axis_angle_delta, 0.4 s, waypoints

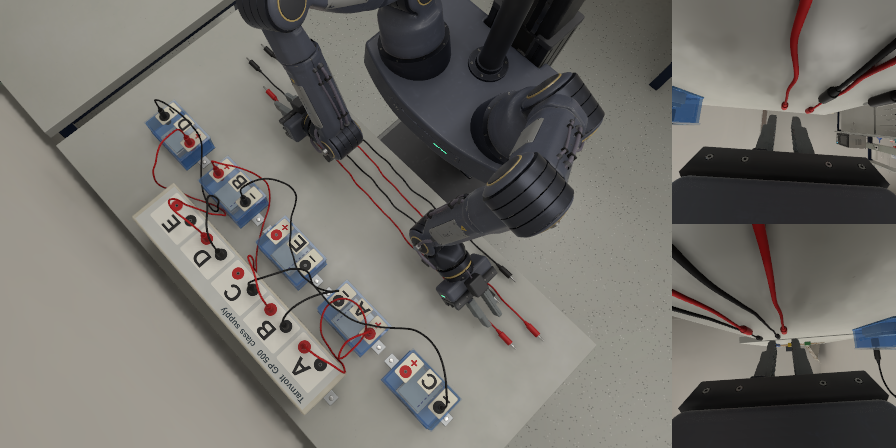R 348 -267 43, -3 -87 -50, 100 -3 0, 21. L 368 383 44, 2 87 -50, -100 2 0, 21. Base. Camera 690 268 1131, -20 -21 -96, -73 68 0

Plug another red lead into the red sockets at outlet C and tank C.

right position: -0.1 -4.2 -1.8; rotation: 0.89 0.32 0.32 0.1; gripper: 1.7
left position: 0.1 4.4 -1.8; rotation: -0.01 0.21 -0.98 0.5
base: 0.0 0.0 0.0
